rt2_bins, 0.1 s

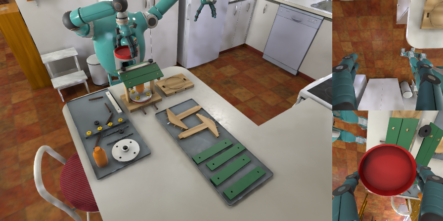R 485 -100 316, 0 -1 -100, 95 32 -1, 120, tips 0 -69 146, 12 68 148, -12 68 147. L 336 519 340, 0 0 -100, 0 -100 0, 126, tips 0 75 145, 12 -74 147, -12 -74 147. Base. Camera 1536 -387 874, -65 33 -69, 45 89 0

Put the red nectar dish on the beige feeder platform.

0 128 128 128 128 128 128 42 128 128 128 128 128 128 128 128 128 128 128 128 128 128 128 0 128 128 128 128 128 128 128 128 128 125 138 130
